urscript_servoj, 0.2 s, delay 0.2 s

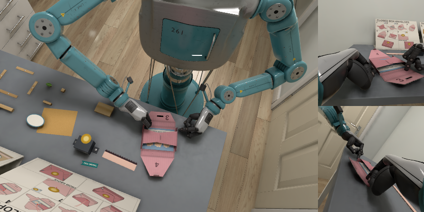R joints 76 51 -121 109 96 18 -24, 411 -85 831, 17 50 -85, 52 69 51, 0, tips 21 44 80, 17 48 124, 6 44 75. L joints 15 41 -57 117 -26 -32 112, 411 50 834, 26 -72 -65, -96 -12 -24, 0, tips 21 -44 80, 18 -47 124, 6 -43 75. Torso joints 310. Base. Camera 718 -28 1733, -40 -3 -92, -19 98 5
servoj([1.3344, 0.8899, -2.1074, 1.9083, 1.6743, 0.3218, -0.4248]) # right
rq_move(255) # right
set_thumb([0.021, 0.044, 0.080]) # right
set_index([0.017, 0.048, 0.124]) # right
set_middle([0.006, 0.044, 0.075]) # right
servoj([0.2685, 0.7140, -1.0033, 2.0485, -0.4557, -0.5649, 1.9529]) # left
rq_move(255) # left
set_thumb([0.021, -0.044, 0.080]) # left
set_index([0.018, -0.047, 0.124]) # left
set_middle([0.006, -0.043, 0.075]) # left
set_torso([0.310])
set_base([0.000, 0.000, 0.0000])

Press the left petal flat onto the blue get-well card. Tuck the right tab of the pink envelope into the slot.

servoj([1.3304, 0.8863, -2.1096, 1.9007, 1.6729, 0.3208, -0.4227]) # right
set_thumb([0.021, 0.044, 0.081]) # right
set_index([0.016, 0.051, 0.125]) # right
servoj([0.2900, 0.6948, -1.0251, 2.0521, -0.4580, -0.5931, 1.9516]) # left
set_thumb([0.022, -0.044, 0.080]) # left
set_index([0.017, -0.048, 0.125]) # left
set_middle([0.006, -0.044, 0.075]) # left
set_base([0.000, 0.000, 0.0001])
